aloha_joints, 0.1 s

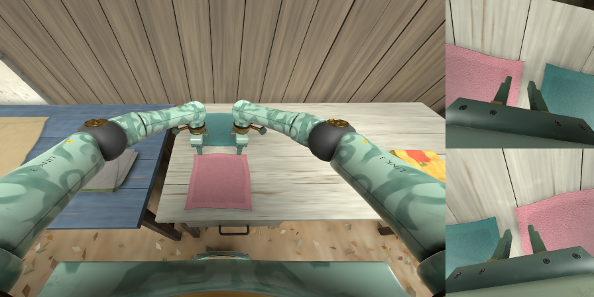R joints 77 6 -94 47 109 -90 -20, 562 -76 829, -6 1 -100, -100 1 6, 35. L joints 78 10 -96 51 109 -88 -23, 564 104 825, -5 1 -100, 100 -2 -5, 34. Torso joints 350. Base. Head 0 52. Camera 137 0 1379, 61 0 -79, 0 -100 0
[1.359, 0.175, -1.670, 0.884, 1.900, -1.540, -0.397, 0.31, 1.350, 0.101, -1.638, 0.819, 1.905, -1.569, -0.357, 0.31, 0.350, 0.000, 0.000, 0.000, -0.001, 0.909]

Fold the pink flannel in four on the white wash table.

[1.336, 0.155, -1.668, 0.841, 1.874, -1.512, -0.425, 0.31, 1.326, 0.078, -1.637, 0.771, 1.877, -1.539, -0.389, 0.31, 0.350, 0.000, 0.000, 0.000, 0.000, 0.909]
